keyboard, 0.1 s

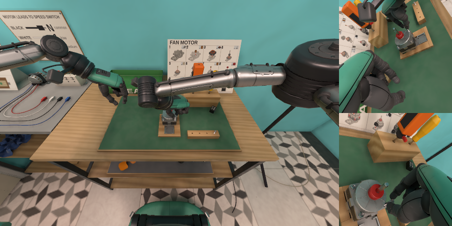R 26 360 323, 8 100 5, 73 -9 68, 0, tips 15 34 124, 16 55 126, 6 43 71, -10 40 64, -21 39 58. L -199 302 339, 0 100 0, -97 0 -26, 7, tips 15 -31 125, 16 -62 126, 7 -44 74, -10 -40 66, -22 -39 60. Base. Head 0 39. Camera 456, 0 74 68, 100 0 0

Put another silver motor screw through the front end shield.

R> f1 x1
